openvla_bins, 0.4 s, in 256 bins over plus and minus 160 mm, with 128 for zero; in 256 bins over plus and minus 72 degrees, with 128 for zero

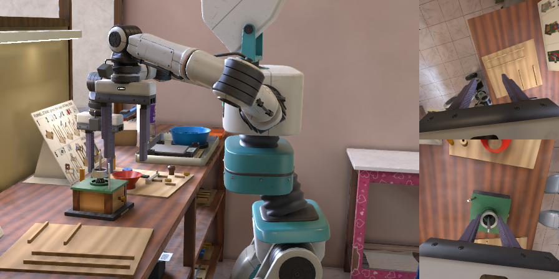R -327 87 1803, -3 98 19, 97 8 -24, 49. L -192 33 1375, -3 98 19, -97 -7 24, 75. Base. Camera 573, 3 -98 -19

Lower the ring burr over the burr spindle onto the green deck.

128 131 128 128 128 128 71 128 128 128 128 128 128 149 128 128 128
